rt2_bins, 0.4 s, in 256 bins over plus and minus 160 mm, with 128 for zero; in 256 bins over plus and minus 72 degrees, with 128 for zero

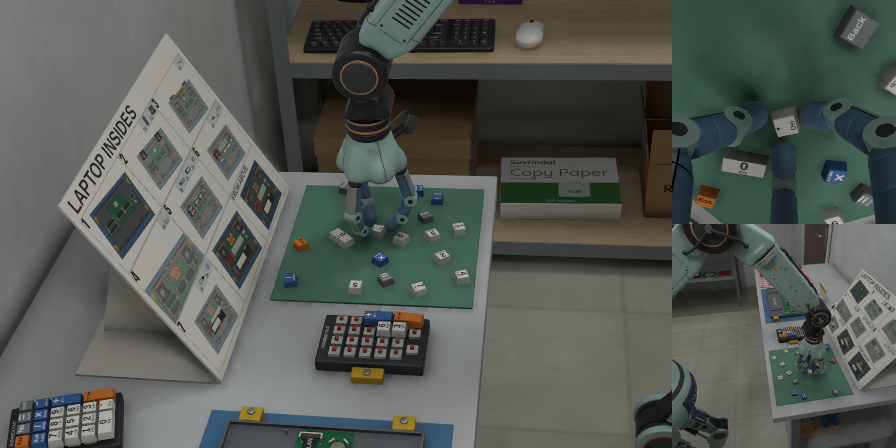R 510 -19 24, -1 0 -100, -48 88 0, 26, tips 0 -21 146, 18 11 146, -18 11 147. Base. Camera 338 1250 960, 14 -80 -59, -99 -12 -8

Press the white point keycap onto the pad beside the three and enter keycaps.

0 128 128 125 128 128 128 219 128 132 128 125 126 128 131 125 129 128 128 128
